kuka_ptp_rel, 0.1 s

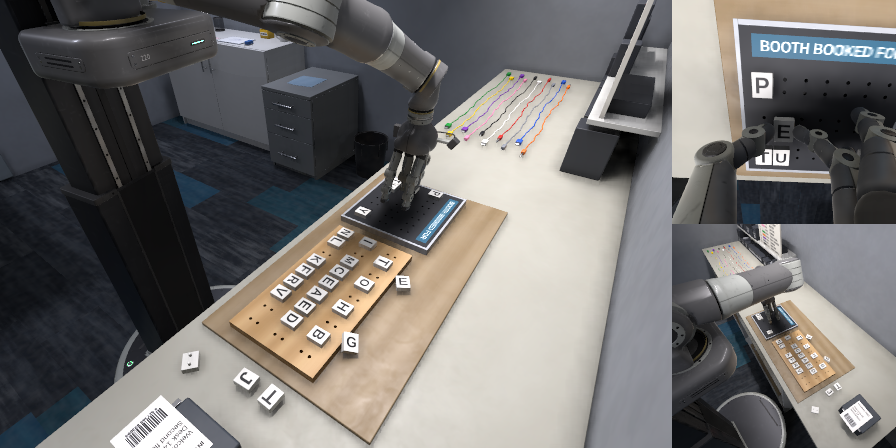R joints 0 97 64 78 109 -74 20, 544 376 846, 0 0 -100, -16 -99 0, 23, tips 0 -24 176, 30 95 176, 0 22 178, -30 95 176. Torso joints 978. Camera 755 -492 1373, -36 71 -60, 90 44 -2

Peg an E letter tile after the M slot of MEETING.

PTP_REL {A1 -0.15, A2 0.09, A3 -0.06, A4 -0.18, A5 0.00, A6 0.02, A7 0.06}
GRIP(8.0)
